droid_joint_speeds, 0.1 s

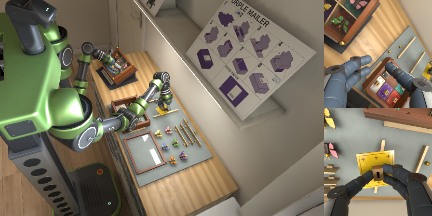R joints -34 43 60 -35 -110 -78, 623 95 919, 3 12 -99, -23 97 11, 13, tips 0 -15 145, 12 15 147, -12 15 147. L joints 53 -2 138 67 -104 112, 412 402 1032, 50 0 -87, 61 -71 35, 24, tips 0 21 146, 12 -20 147, -12 -20 147. Torso joints 613. Base. Camera 108 -701 1982, 36 56 -75, 90 -42 11

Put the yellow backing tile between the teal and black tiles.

[-0.05, -0.63, 1.04, 0.39, 0.03, 1.19, 1.00, 0.000, 0.000, 0.000, 0.000, 0.000, 0.000, 0.000, 0.000, 0.000, 0.00, 0.00, -0.01, 0.00, 0.00, 0.00, 0.81, 0.000, 0.000, 0.000, 0.000, 0.000, 0.000, 0.000, 0.000, 0.000, 0.000, 0.000, 0.000, 0.00]
